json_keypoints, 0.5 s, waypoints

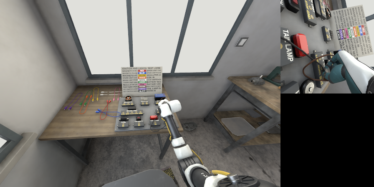R 545 -348 51, 18 -42 -89, 92 39 0, 0, tips 15 35 124, 16 57 126, 6 44 66, -9 40 59, -21 40 54. Base. Camera 92 -10 666, 74 -20 -64, -25 -97 2
{"arm": {"points": [523.5, -297.4, 158.2, 535.5, -351.9, 51.4, 554.2, -343.9, 51.4], "thumb": [14.6, 35.0, 124.5], "index": [16.1, 56.7, 125.9], "middle": [6.5, 44.0, 66.2], "ring": [-9.4, 40.3, 58.6], "little": [-21.2, 39.9, 53.5]}, "base": [0.0, 0.0, 0.000]}

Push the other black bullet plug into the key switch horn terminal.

{"arm": {"points": [523.9, -297.2, 175.2, 535.8, -351.6, 68.4, 554.2, -343.7, 68.3], "thumb": [16.1, 51.7, 118.3], "index": [19.0, 39.3, 118.8], "middle": [6.5, 45.0, 63.3], "ring": [-10.4, 41.9, 56.8], "little": [-21.3, 41.4, 50.8]}}
